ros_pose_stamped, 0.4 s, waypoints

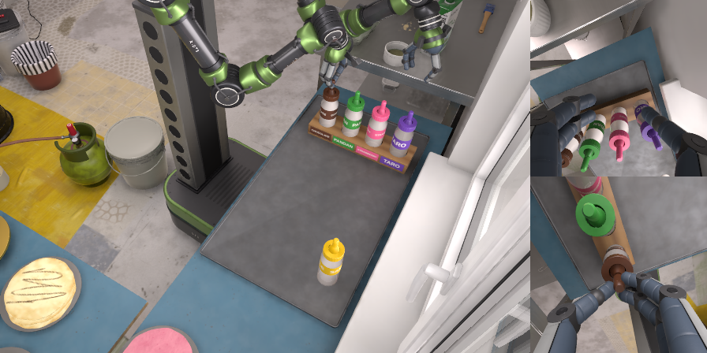R 427 94 224, -4 -4 -100, -18 -98 4, 4, tips 0 -12 145, 12 12 147, -12 7 145. L 638 237 264, 0 0 -100, 93 -37 0, 57, tips 0 38 145, 12 -37 146, -12 -36 147. Base. Camera 892 -894 1137, -36 49 -79, 81 59 -1
right_pose: {position: {x: 0.4270, y: 0.0935, z: 0.2238}, orientation: {x: 0.996, y: -0.088, z: -0.016, w: 0.020}}
right_gripper: {position: 0.0041}
right_thumb: {thumb_x: 0.0000, thumb_y: -0.0121, thumb_z: 0.1450}
right_index: {index_x: 0.0115, index_y: 0.0116, index_z: 0.1465}
right_middle: {middle_x: -0.0115, middle_y: 0.0067, middle_z: 0.1452}
left_pose: {position: {x: 0.6378, y: 0.2368, z: 0.2642}, orientation: {x: 0.829, y: 0.559, z: -0.002, w: 0.000}}
left_gripper: {position: 0.0570}
left_thumb: {thumb_x: 0.0000, thumb_y: 0.0377, thumb_z: 0.1453}
left_index: {index_x: 0.0115, index_y: -0.0366, index_z: 0.1464}
left_middle: {middle_x: -0.0115, middle_y: -0.0362, middle_z: 0.1467}
base: {forward: 0.0000, left: 0.0000, turn_left: 0.000}

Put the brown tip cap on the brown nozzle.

right_pose: {position: {x: 0.4273, y: 0.0938, z: 0.2160}, orientation: {x: 0.996, y: -0.091, z: -0.014, w: 0.021}}
right_gripper: {position: 0.0061}
right_thumb: {thumb_x: 0.0000, thumb_y: -0.0137, thumb_z: 0.1450}
right_index: {index_x: 0.0115, index_y: 0.0133, index_z: 0.1465}
right_middle: {middle_x: -0.0115, middle_y: 0.0087, middle_z: 0.1452}
left_pose: {position: {x: 0.6376, y: 0.2369, z: 0.2643}, orientation: {x: 0.829, y: 0.559, z: -0.002, w: 0.001}}
left_gripper: {position: 0.0577}
left_thumb: {thumb_x: 0.0000, thumb_y: 0.0375, thumb_z: 0.1453}
left_index: {index_x: 0.0115, index_y: -0.0371, index_z: 0.1464}
left_middle: {middle_x: -0.0115, middle_y: -0.0373, middle_z: 0.1467}
base: {forward: 0.0000, left: 0.0002, turn_left: 0.000}
